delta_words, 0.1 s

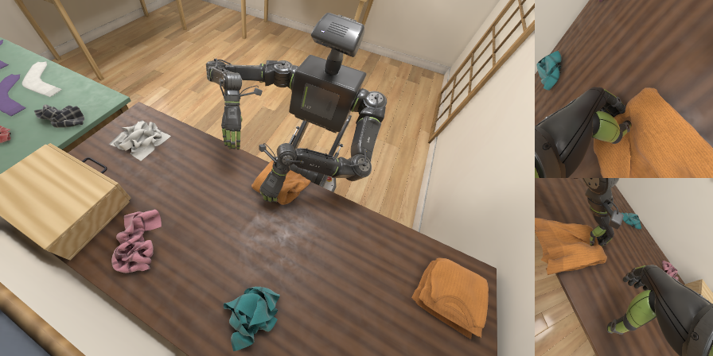R -91 746 706, 0 100 0, 2 0 -100, 86, tips 15 -3 125, 21 97 125, 4 97 125, -12 98 121, -28 97 106. L 55 868 515, 16 97 20, 61 -25 75, 2, tips 16 -40 122, 22 -57 124, 4 -57 124, -13 -57 122, -28 -58 109. Base. Camera 886, 4 83 56, 100 -5 0

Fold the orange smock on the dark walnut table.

R right 0 open 1t500500499i500500500m500500500r500500500l500501500 L right 1 down 1 away 1 close 2t505469482i498520492m501510496r500503500l500501500
